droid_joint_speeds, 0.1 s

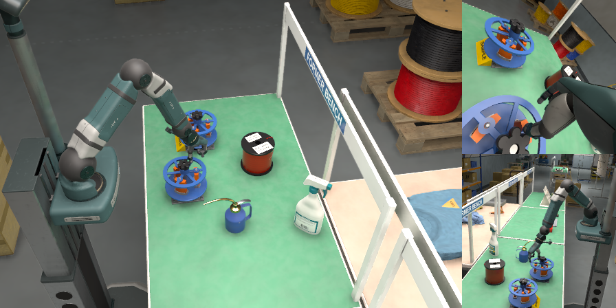R joints -41 45 115 -7 0, 430 340 1041, -13 -11 -99, 75 64 -17, 32, tips 15 15 124, 15 81 125, 6 44 74. Torso joints 889. Base. Camera 471 -1064 2420, 5 72 -70, 100 -7 0

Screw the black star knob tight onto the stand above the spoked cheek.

[0.00, 0.01, 0.00, -0.02, 0.02, 0.57, -0.001, -0.019, -0.007, 0.000, 0.000, 0.000, 0.000, 0.000, 0.000, 0.000, 0.000, 0.000, 0.00]
